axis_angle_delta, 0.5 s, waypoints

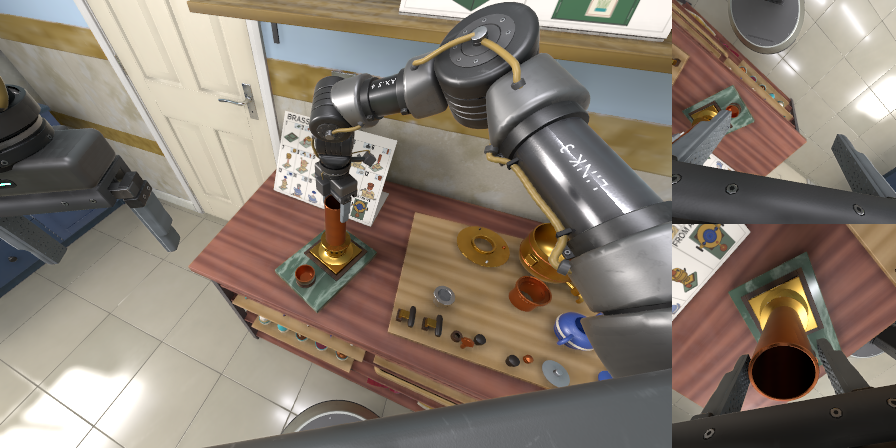R 601 -72 1030, 0 0 -100, -89 -46 0, 70. L 325 208 1302, 0 0 -100, 0 100 0, 110. Camera 126 -10 1535, 64 -9 -77, -13 -99 0

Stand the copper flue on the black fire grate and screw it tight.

right position: 0.0 0.0 0.1; rotation: -0.01 0.00 1.00 65.2
left position: 0.0 0.0 0.0
